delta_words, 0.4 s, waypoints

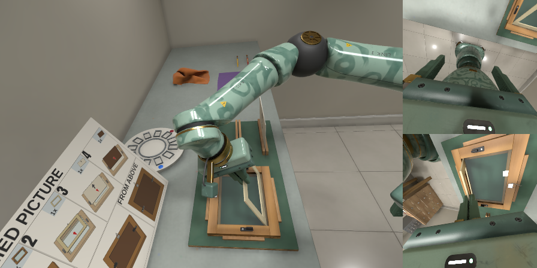R 49 441 359, 43 89 14, -90 42 9, 2. L 210 276 100, 0 100 0, 9 0 100, 110. Base. Camera 572, -8 63 77, 99 12 0

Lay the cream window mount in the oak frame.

R right 4 down 2 away 5 tipnear 1 cw 1 open 40 L right 0 B500500500
